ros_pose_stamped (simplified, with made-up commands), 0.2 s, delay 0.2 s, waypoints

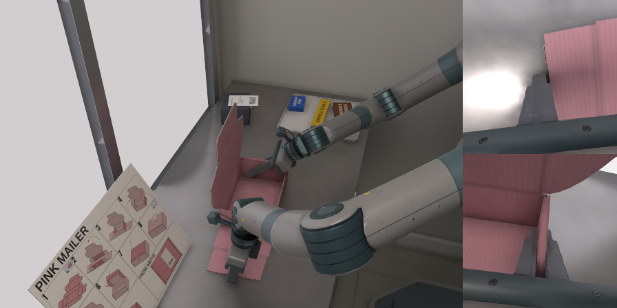R 725 -41 25, 78 9 -62, 11 -99 0, 9. L 632 373 14, 21 1 -98, 11 -99 2, 0. Base. Camera 313 1112 1051, 30 -73 -61, -93 -35 -4
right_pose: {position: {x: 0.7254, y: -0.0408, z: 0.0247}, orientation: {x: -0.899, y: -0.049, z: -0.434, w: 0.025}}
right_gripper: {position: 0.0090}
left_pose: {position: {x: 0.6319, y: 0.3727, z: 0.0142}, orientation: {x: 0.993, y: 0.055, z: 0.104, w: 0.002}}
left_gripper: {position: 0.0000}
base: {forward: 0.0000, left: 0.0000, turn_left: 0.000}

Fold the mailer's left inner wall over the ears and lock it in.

right_pose: {position: {x: 0.7258, y: -0.0430, z: 0.0199}, orientation: {x: -0.889, y: -0.050, z: -0.454, w: 0.025}}
right_gripper: {position: 0.0000}
left_pose: {position: {x: 0.6333, y: 0.3608, z: 0.0134}, orientation: {x: 0.994, y: 0.051, z: 0.101, w: 0.003}}
base: {forward: 0.0001, left: -0.0001, turn_left: 0.000}
